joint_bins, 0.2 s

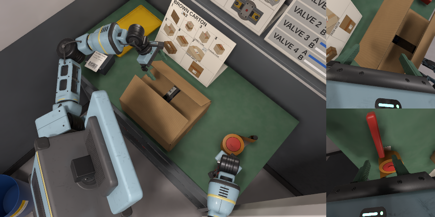R joints 119 23 -93 73 -95 71 27, 665 -110 964, 31 14 -94, -41 91 0, 60. L joints 134 75 -87 99 -70 80 158, 516 389 1115, 36 -39 -85, -74 -67 -1, 110. Torso joints 415. Base. Camera 261 -204 2199, 17 34 -93, 93 -38 3

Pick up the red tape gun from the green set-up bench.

127 124 119 122 130 119 127 138 129 128 129 128 128 129 129 255 126 128 128 128
